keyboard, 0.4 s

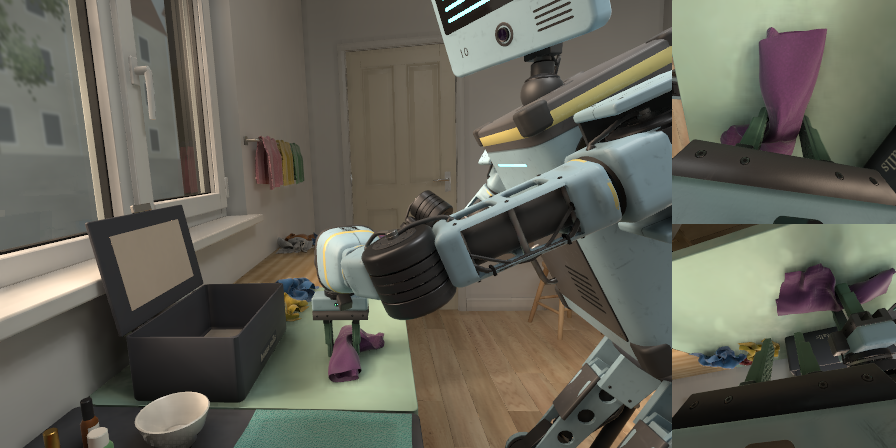R 79 268 902, -61 79 7, -12 0 -99, 30. L -4 374 790, 1 100 0, -99 1 13, 42. Base. Camera 389, -1 14 99, 100 5 0

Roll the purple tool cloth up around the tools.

L> s1 x3
